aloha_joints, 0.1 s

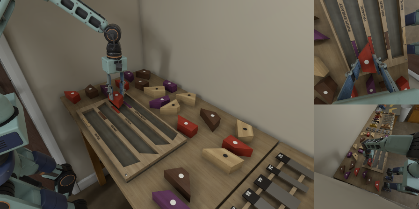R joints -39 43 -49 106 38 57 59, 480 22 77, -11 0 -99, -99 -6 11, 44. Torso joints 382. Base. Camera 216 -713 537, 46 68 -57, 82 -58 -3
[-0.681, 0.746, -0.852, 1.845, 0.656, 0.987, 1.026, 0.32, 0.382, 0.000, 0.000, 0.000]

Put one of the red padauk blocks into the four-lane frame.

[-0.686, 0.745, -0.850, 1.862, 0.666, 0.966, 1.028, 0.25, 0.382, 0.000, 0.000, 0.000]
